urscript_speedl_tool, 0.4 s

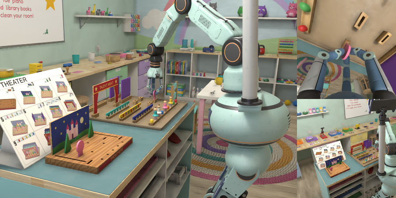R 43 411 1758, -1 100 1, -93 -1 36, 12, tips 0 -14 147, 13 7 147, -12 7 147. Base. Camera 476, 1 25 97, 100 -2 0

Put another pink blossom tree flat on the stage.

speedl(in_tool([0.000, 0.000, 0.001, 0.00, 0.00, 0.00]), a=5)
rq_move(255)
set_thumb([0.000, -0.002, -0.001])
set_index([-0.004, -0.003, -0.001])
set_middle([0.011, -0.006, 0.000])
set_base([0.000, 0.000, 0.000])
